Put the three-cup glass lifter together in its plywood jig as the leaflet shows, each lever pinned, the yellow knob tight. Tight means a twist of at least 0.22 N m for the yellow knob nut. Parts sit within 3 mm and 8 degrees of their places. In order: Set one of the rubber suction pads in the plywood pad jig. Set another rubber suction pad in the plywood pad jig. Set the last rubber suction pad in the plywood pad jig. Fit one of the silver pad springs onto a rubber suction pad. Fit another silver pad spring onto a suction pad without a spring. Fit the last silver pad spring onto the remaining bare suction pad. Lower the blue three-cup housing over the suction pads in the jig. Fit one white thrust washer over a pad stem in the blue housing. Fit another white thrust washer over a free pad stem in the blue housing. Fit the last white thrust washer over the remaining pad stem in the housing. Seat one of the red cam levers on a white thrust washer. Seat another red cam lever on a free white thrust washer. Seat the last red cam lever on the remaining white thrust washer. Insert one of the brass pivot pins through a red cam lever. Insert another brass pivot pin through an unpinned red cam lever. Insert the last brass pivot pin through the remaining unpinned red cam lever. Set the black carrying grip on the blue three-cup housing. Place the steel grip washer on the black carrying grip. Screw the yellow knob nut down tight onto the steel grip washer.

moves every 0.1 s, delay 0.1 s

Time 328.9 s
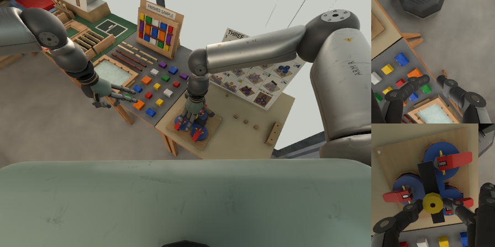C564 R508650333500600500426500432026t500477644i523584643m500521647r477579645e573547325 L418623332500600500405500470010t500515645i523398629m500487646r477398629e366528286

R502499500501559500500e499499500
R502499500500558500500e500499500
R502499499500559501500e501500500
R502499499500558500500e500500500
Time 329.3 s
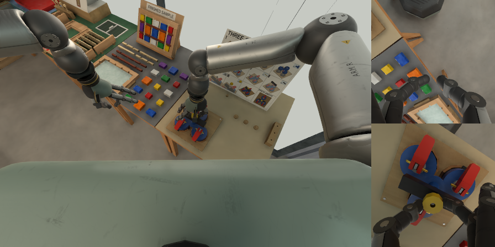C564 R508651333500600500400500503027t500477645i523584643m500521647r477579645e574548325 L418624332500600500405500470010t500515645i523398629m500487646r477398629e367528286

R502499498500559500500t500508498m500487496r500499500e500499500
R502499498500559500500t500503499i500502499m500495498e500501500
R502499498500556500500t500499500i500501500m500501500r500501500
R502499498501537500500r500501500
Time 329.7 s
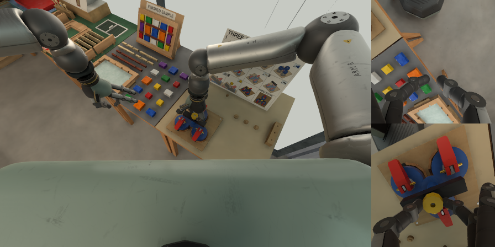C564 R508650333500600499439501579027t500477645i523584643m500521647r477578645e574548325 L419623332500600500405500470010t500515645i523398629m500487646r477398629e367528286

R502499498501515500500t500499500
Rt500499500i500499500m500500499
Rt500497500i500503498m500502500r500504498
Rt500495500i500507496m500505500r500509495
